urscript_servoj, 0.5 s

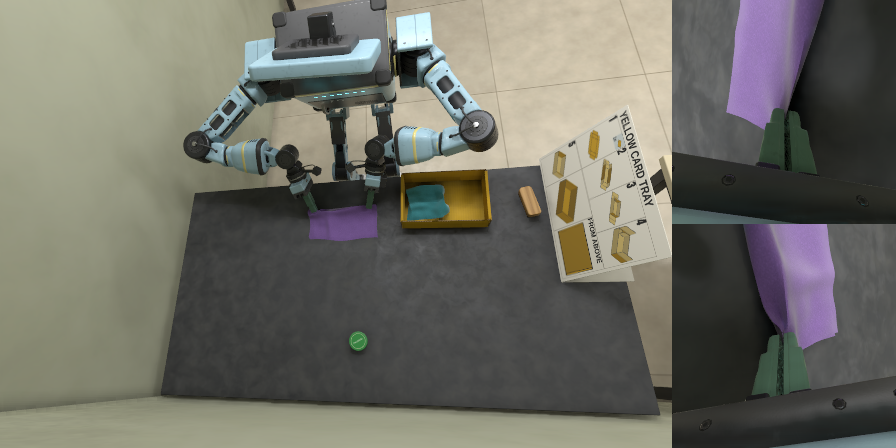R joints 109 52 -98 138 -149 68 2, 468 -139 826, 62 26 -74, 77 0 64, 2. L joints 121 33 -110 133 -148 74 19, 467 64 825, 63 -24 -74, -76 0 -65, 2. Torso joints 344. Base. Camera 1005 218 2036, -36 -20 -91, -2 98 -21
servoj([1.9089, 0.9072, -1.7164, 2.4049, -2.5972, 1.1928, 0.0414]) # right
rq_move(249) # right
servoj([2.1130, 0.5740, -1.9209, 2.3217, -2.5845, 1.2834, 0.3330]) # left
rq_move(249) # left
set_torso([0.344])
set_base([0.000, 0.000, 0.0000])

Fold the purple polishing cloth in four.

servoj([1.9034, 0.9107, -1.7176, 2.4108, -2.6137, 1.1953, 0.0446]) # right
rq_move(215) # right
servoj([2.1120, 0.5729, -1.9220, 2.3222, -2.5872, 1.2862, 0.3333]) # left
rq_move(231) # left
